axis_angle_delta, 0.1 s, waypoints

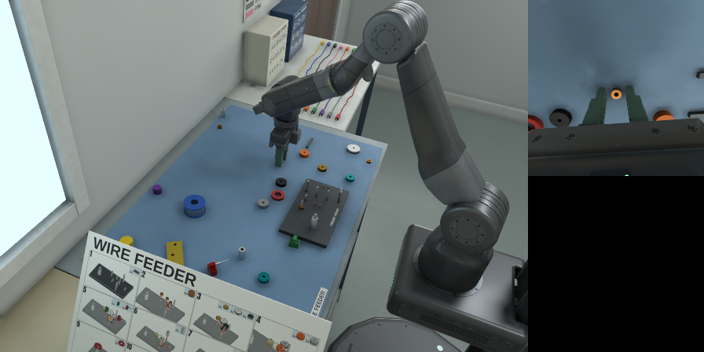R 569 -170 871, 0 1 -100, 1 -100 -1, 26. Base. Camera 253 843 1688, 26 -72 -64, -92 -39 7

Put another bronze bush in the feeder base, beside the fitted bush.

position: 0.0 0.0 0.0; rotation: -0.67 0.07 -0.74 0.7; gripper: 0.6
base: 0.0 0.0 -0.1
